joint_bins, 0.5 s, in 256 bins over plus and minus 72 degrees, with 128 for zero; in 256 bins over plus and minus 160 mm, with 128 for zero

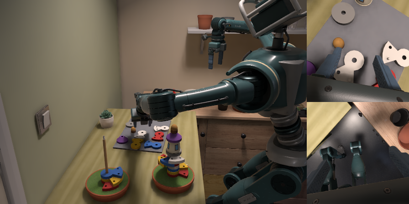R joints 123 54 -98 118 -64 98 -115, 361 -208 298, 0 0 -100, 0 -100 0, 110. L joints 85 58 -105 101 -96 37 -1, 531 211 65, 41 -41 -82, -71 -71 0, 59. Torso joints 322. Base. Camera -192 1098 649, 55 -74 -38, -81 -59 -1

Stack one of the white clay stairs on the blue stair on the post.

128 128 128 128 128 128 128 255 121 125 127 124 123 122 129 138 128 128 128 128
